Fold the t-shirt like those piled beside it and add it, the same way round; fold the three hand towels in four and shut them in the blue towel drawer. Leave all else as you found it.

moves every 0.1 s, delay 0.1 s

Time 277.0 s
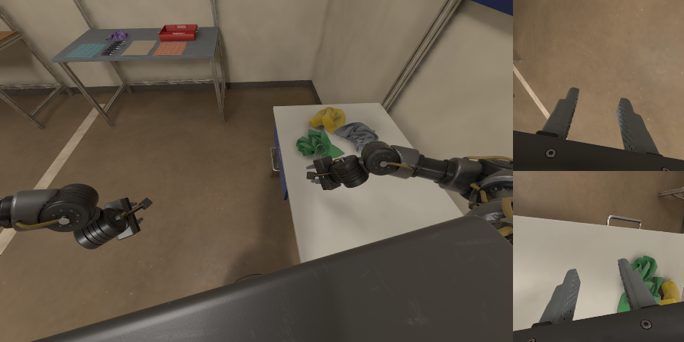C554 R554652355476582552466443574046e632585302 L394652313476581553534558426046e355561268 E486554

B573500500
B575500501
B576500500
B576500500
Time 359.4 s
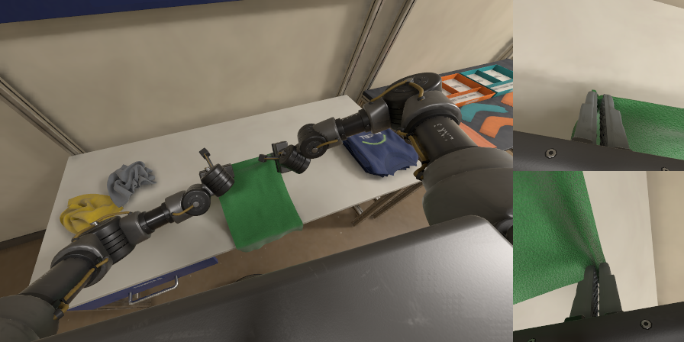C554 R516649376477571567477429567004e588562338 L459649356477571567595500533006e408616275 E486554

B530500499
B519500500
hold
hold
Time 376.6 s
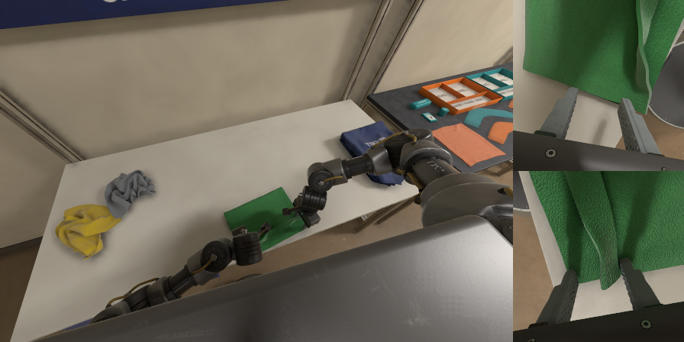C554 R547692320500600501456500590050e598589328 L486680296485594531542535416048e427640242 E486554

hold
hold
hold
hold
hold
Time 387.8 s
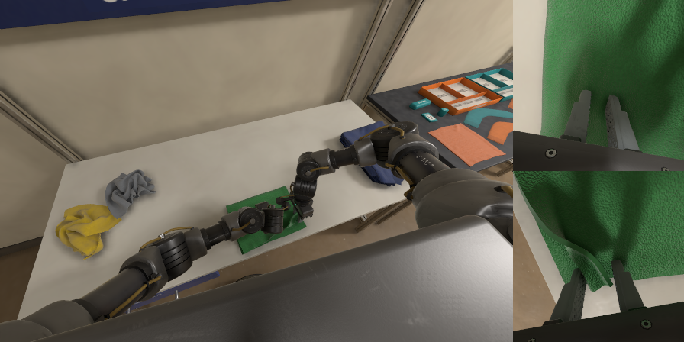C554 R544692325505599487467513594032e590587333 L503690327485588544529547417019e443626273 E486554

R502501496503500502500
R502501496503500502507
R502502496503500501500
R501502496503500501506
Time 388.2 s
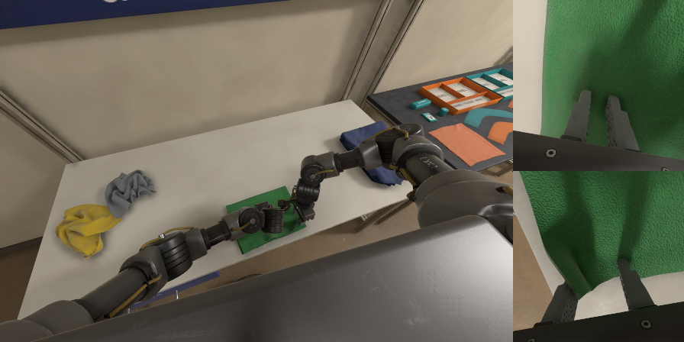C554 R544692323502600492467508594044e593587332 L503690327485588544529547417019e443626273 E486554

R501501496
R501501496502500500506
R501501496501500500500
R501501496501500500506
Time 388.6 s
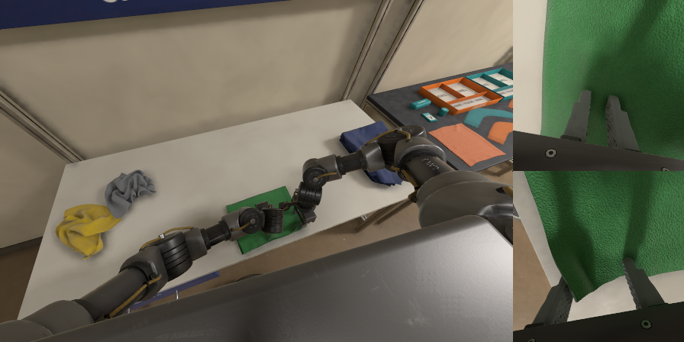C554 R545692322502600496467504594056e595588331 L503690327485588544529547417019e443626273 E486554

R502501496
R502501496
R501501497500500500497
hold
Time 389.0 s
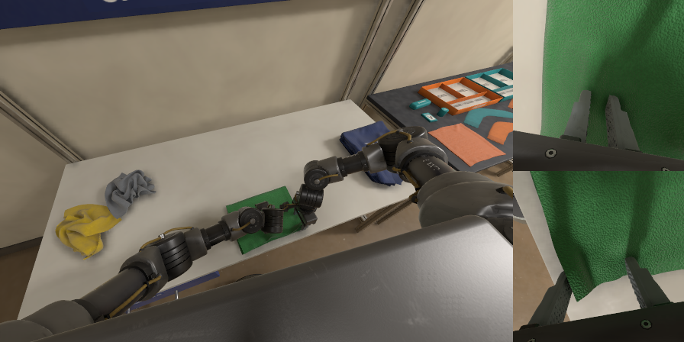C554 R545692320502600497467504594062e595589330 L503690327485588544529547417019e443626273 E486554

R500501499499500500509
R500501500499500500510
hold
hold
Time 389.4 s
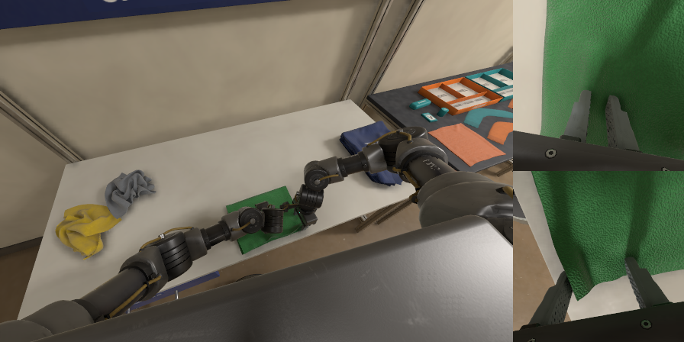C554 R545692320501600497467504594068e596589330 L503690327485588544529547417019e443626273 E486554

R500501500500500500490
hold
hold
hold
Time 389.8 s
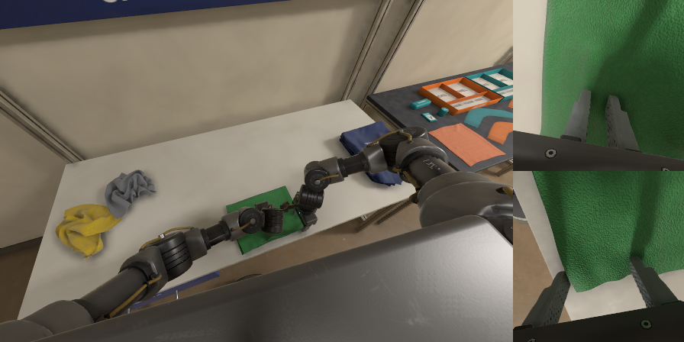C554 R545692320501600497467503594064e596589330 L503690327485588544529547417019e443626273 E486554

R500499500 L499500500
R500497500500500500503 L499497500500500501503
R500494501500501500500 L499494501
R500491501500502500507 L499490501501500500505
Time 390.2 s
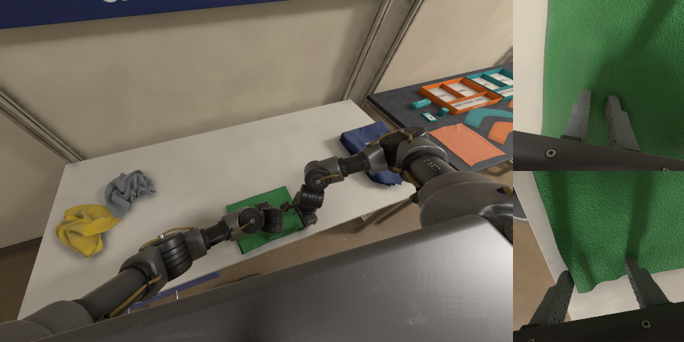C554 R545691320501600497467503594061e596588330 L503690327485588544529547416019e443626273 E486554

R499486501501503500500 L497486500
R498484501501503500504 L495484499500500500503
R497483502502503501500 L493483499
R497485502501503501504 L492483499500500500503
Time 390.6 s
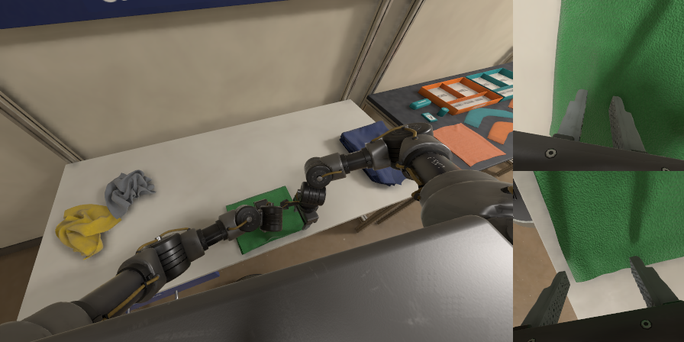C554 R545686321501600498471502596072e597586331 L502684327485588545529547417027e441627272 E486554

R498488502501503500500 L490484499
R497491502501504500505 L488486498
R495494502501506500500 L484487498
R493496502501508500504 L479488496500500500503
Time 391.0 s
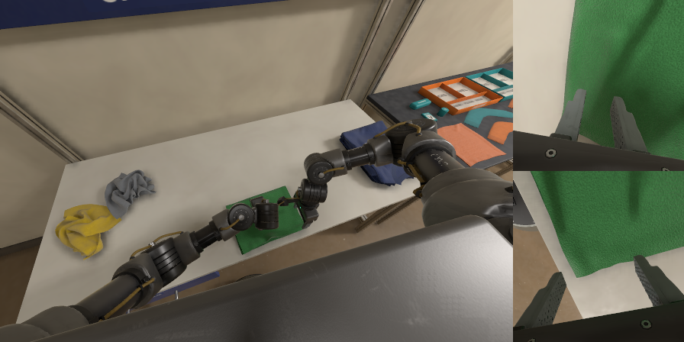C554 R544682321500600500476500597081e597584332 L498678326485588545529547417030e438629269 E486554

R490498502500510500500 L471488495
R487498502500511500505 L466489494
R483499502500512500500 L459489494
R480499503500512500504 L456490493500500501504
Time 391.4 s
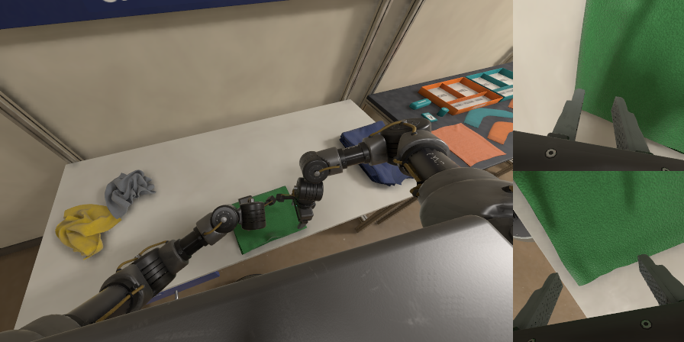C554 R540681322500600500489500599090e594584333 L487674324485588545529547417033e431632263 E486554

R478499503500511500500e478501507 L453490493
R477499503500511500505 L454492493e478509471
R476499503500512500500 L456494495500499500500
R475499503500512500504 L459495496500499500503
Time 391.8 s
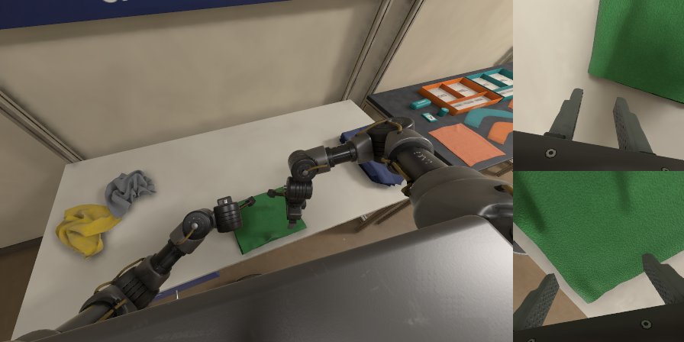C554 R532681323500600500505500600099e587585335 L469670322485588545528547416037e421636252 E486554

R475499503500512500500 L463496498499500500500
R475499502500511500505 L467498499498500500500
R477499502500511500500 L471499500497500499500
R479500502500511500500 L472499500497499499500
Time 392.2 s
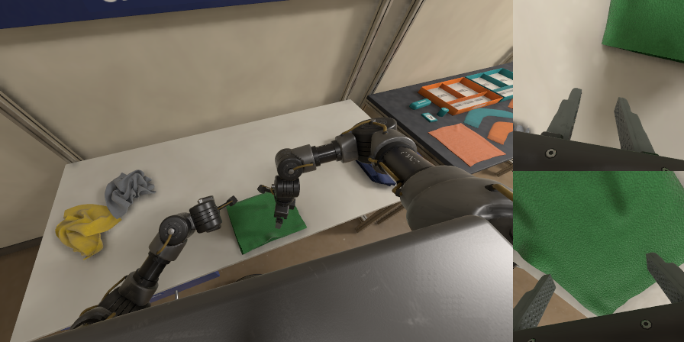C554 R522680324500600500520500598108e577586337 L455669321485589543529545416040e418639242 E486554

R481501502500511500500 L473500501496500499500
R483503502500509500500 L474500502496500499504
R484508502500508500500 L474500503496500499500
R484513501500507500500 L474499503496499499505
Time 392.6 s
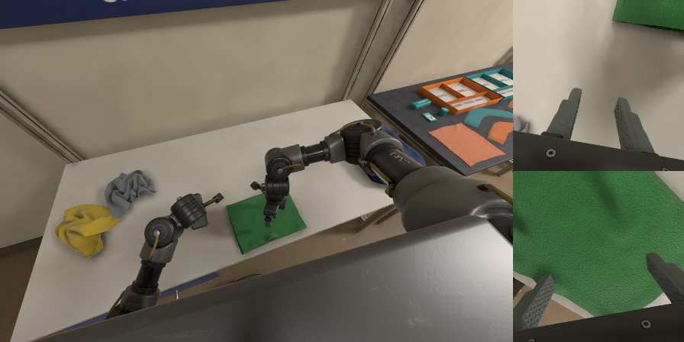C554 R514681325500600500534500594108e570588337 L444669321488592538530540413040e424641235 E486554

R486516501501506500500 L475499504496500499500
R489516501501505500500 L476500505496500499500
R494515500 L477500506496500499500
R498513500500502501500 L478500507496499499500
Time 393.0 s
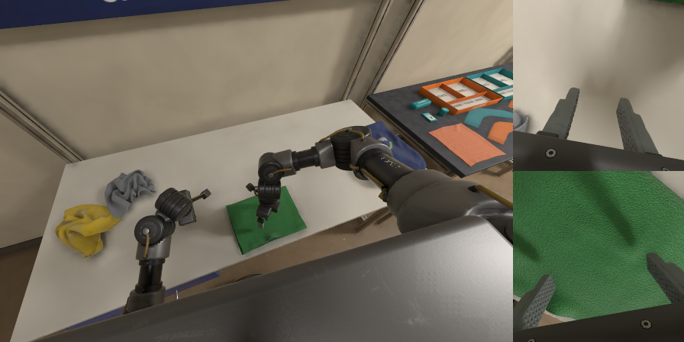C554 R509687326500600500541500591108e564592335 L435669323489594533530534411045e433642234 E486554

R500511501 L480499507496499499500
R501510501 L482500508496500499503
R500508500e497501499 L485500507496500499500
R500506499 L488500506
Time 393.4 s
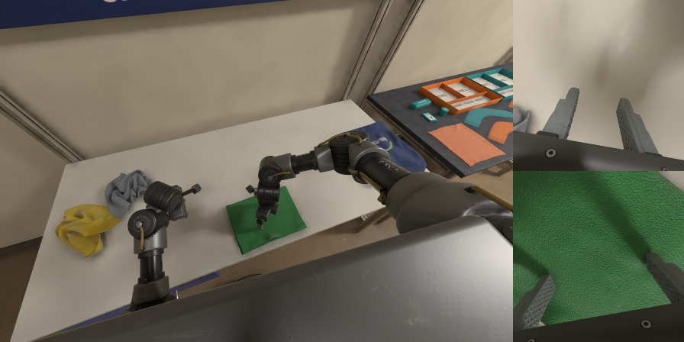C554 R509691326500600500542500591108e564595334 L427669326491596528531529410048e437641239 E486554

R499504500 L491499504498500500500
L494500503
R500502500
hold
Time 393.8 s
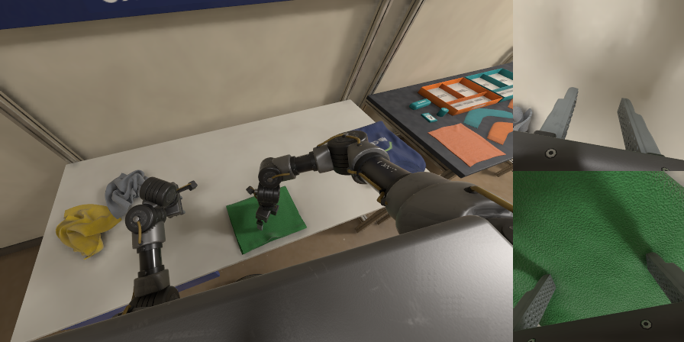C554 R509693326500600500542500591108e563595334 L424669328492596525531526409048e438640243 E486554

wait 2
R499501500500499500500
R498501501500497500500
R496502502500493500500
R494502503500490500500
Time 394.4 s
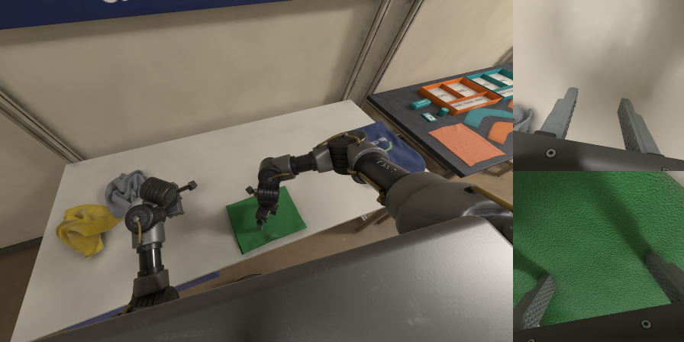C554 R509693326500600500540500592108e563595334 L424669328491596525531527409048e437640243 E486554

R491501504500487500500
R489501505500484500500
R488502506500482500500
R489502505500482500500
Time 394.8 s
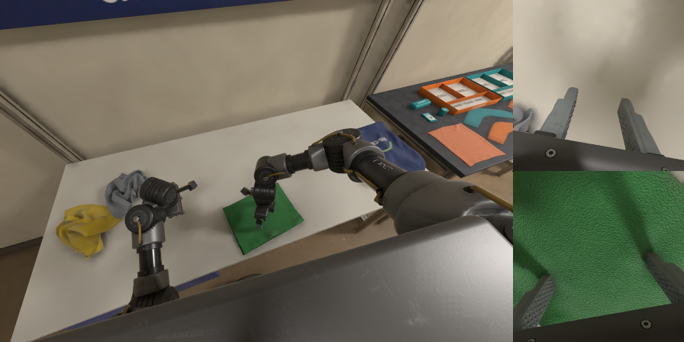C554 R505693328500600500523500597108e560594335 L424669328491596525531527409048e437640243 E486554

R489501504500482500500
R489501504501482500500
R489501504500481500500
R489502503500481500500
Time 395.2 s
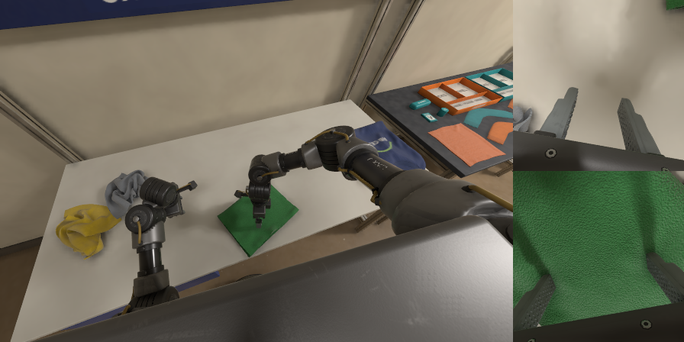C554 R501692329500600501499499600108e554593335 L424669328491596525531527409048e437640243 E486554

R489502503500481500500
R490501502500481500500
R491501500500481500500e486494501
R491502499500482500500e487494501
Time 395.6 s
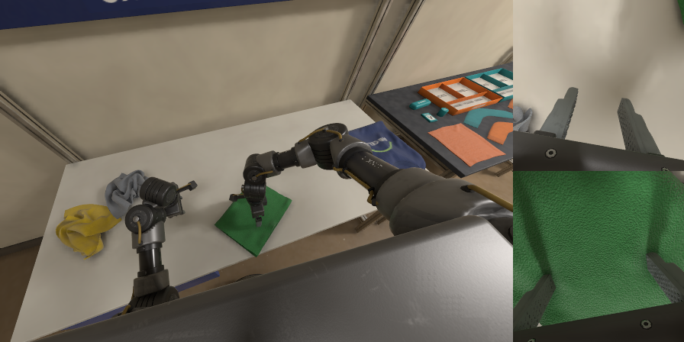C554 R498692330500600500474500597108e550591335 L424669328491596525531527409048e437640243 E486554

R491502498500482500500
R491501497500481500500
R491501497500481500500
R491502497500481500500
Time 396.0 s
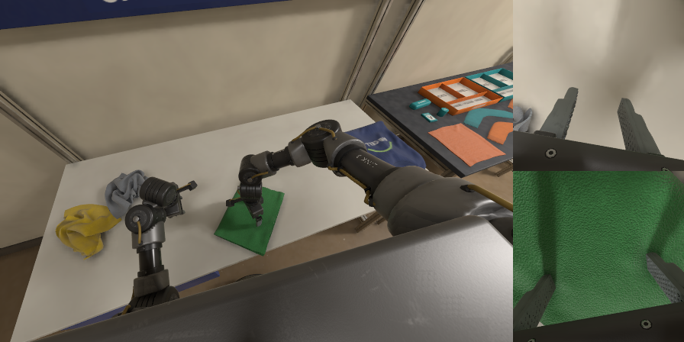C554 R494692329500600500452500588108e545589336 L424669328491596525531527409048e437640243 E486554

R491502497500481500500
R492501497500481500500
R492501496500481500500
R492502495500481500500
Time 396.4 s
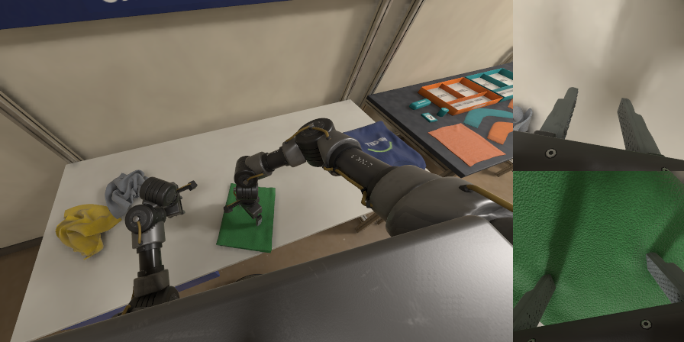C554 R491692328500600500432500573108e540587335 L424669328491596525531527409048e437640243 E486554

R493502494500482500500
R493501493500482500500
R494501493500484500500
R495502494500487500500e491496499
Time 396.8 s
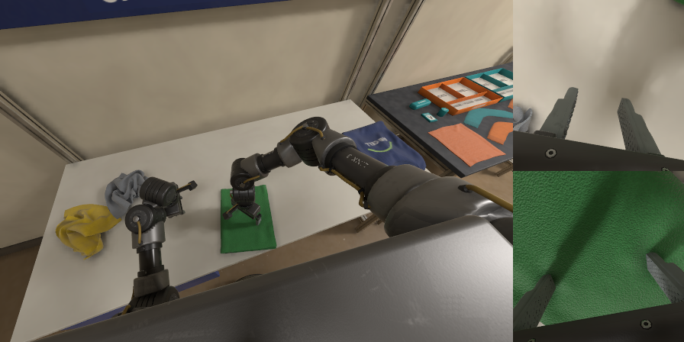C554 R488692326500600501417500555108e537586335 L424669328491596525531527409048e437640243 E486554

R496502496500491500500
R498501497500494500500
R499501498
hold
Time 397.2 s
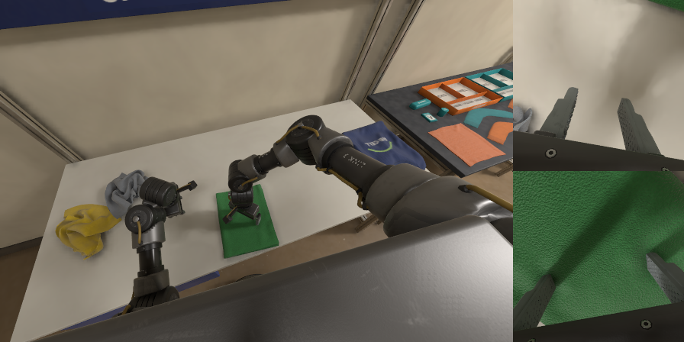C554 R487692325500600501411500546108e534585335 L424669328491596525531527409048e437640243 E486554

hold
R501497502499501501497 L502500502499500500500
R502490505499503501490 L505500504
R504479511500507500500 L511500509498501499500
R506472516500510500490 L517501512497502499500
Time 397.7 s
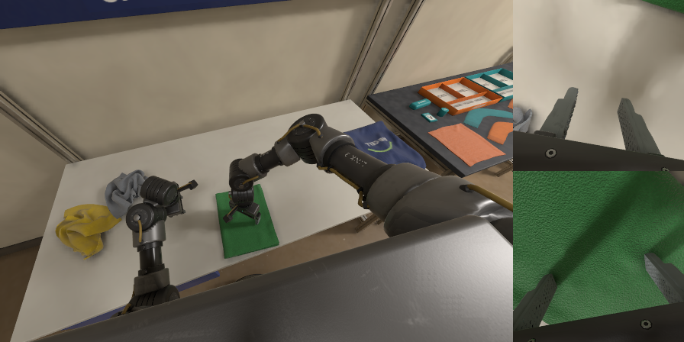C554 R488691326500600500412500547098e535584336 L425669328492597525531526409048e437640244 E486554

R509474522500514500484 L523502516497503499500
R511482525500516500484 L526505517496503499500
R512490526500518500500 L527506519496503499500
R513496526500518500490 L527507518496503499500
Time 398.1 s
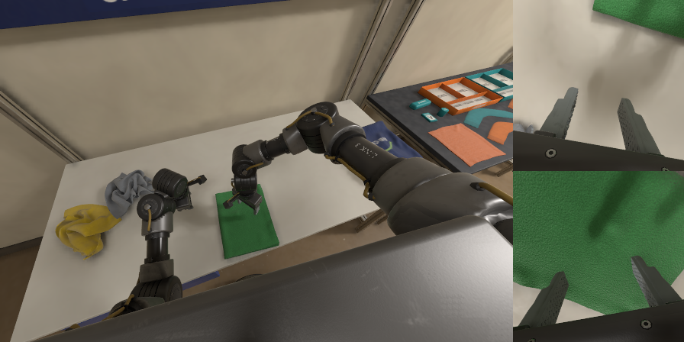C554 R490681333500600501421499561072e541578339 L432670334494598521529522407048e438638250 E486554

R514498526500519500500 L527508517496503499500
R513499525500519500490 L527509516496503498497
R512499525500519500500 L527510514495502498500
R510499524500519500494 L527512513494501498500
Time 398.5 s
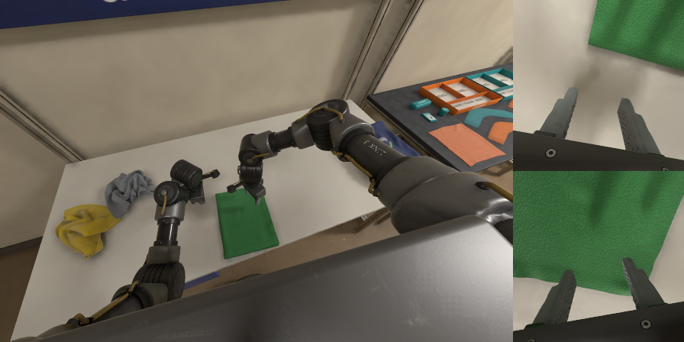C554 R496680343500600501439499579052e546577340 L443673341496599515525516405048e439634259 E486554

R508500524500519500500e503499501 L526514512493500498500
R506502523500518500500 L525517512493500498500
R503506520500516500500 L523517509494500498500
R501509516500514500500 L518515507495500499500
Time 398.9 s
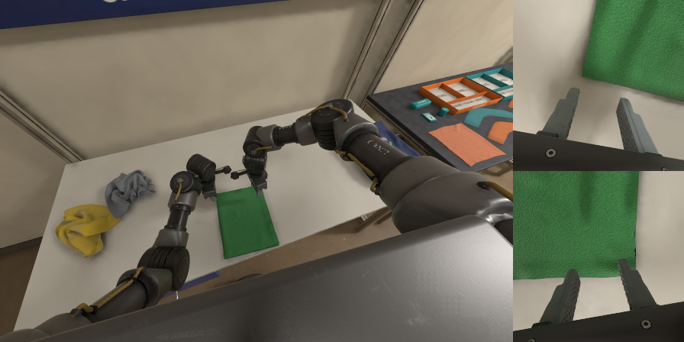C554 R499680353500600500461500592046e548577341 L453678346498600506525506403045e441629268 E486554

R500509511500510500500 L513510504497500499500
R499506508500506500500 L508506503498500499500
L504503501
hold
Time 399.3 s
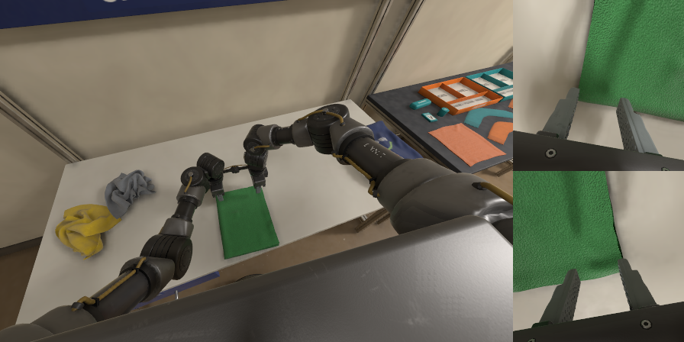C554 R499683358500600500475500597046e546580339 L459683348499600501525501403045e443626273 E486554

R500500500501500500500
R501500500
hold
hold
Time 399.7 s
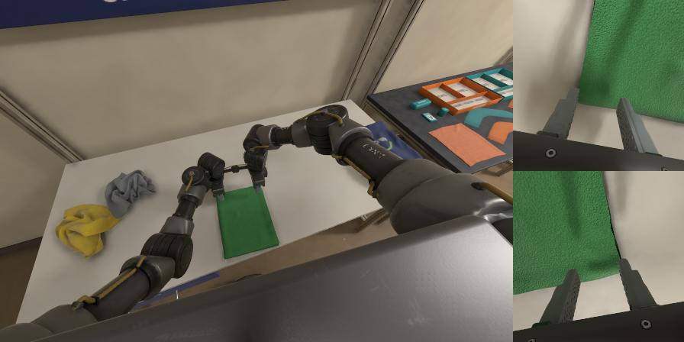C554 R499684358500600501475499597046e546580339 L459683348500600500525500403045e443626273 E486554

R500503500 L500503500
R500506500 L500507499
R500511499 L500511499
R499514500 L500514499
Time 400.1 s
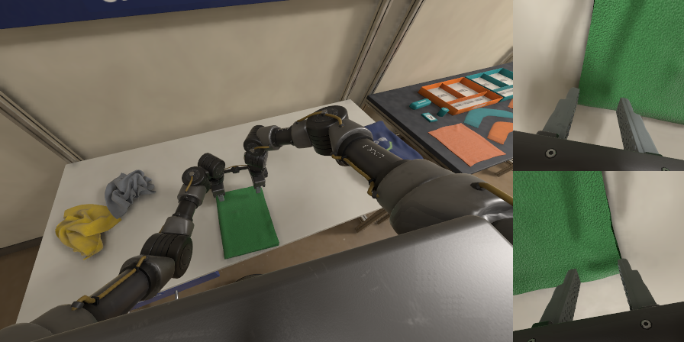C554 R499685358500600501475499597046e546581339 L459685348500600500525500403045e443626273 E486554

R499516500 L500516499
R500515500 L500516499
R500513499 L500513499
R500509500 L501509499
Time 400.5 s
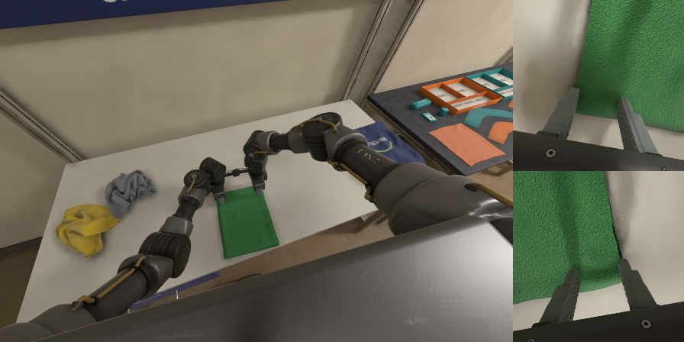C554 R499691358500600500475500597046e544585337 L459691347500600500525500403045e441625274 E486554

R500505500
L500503499
hold
hold
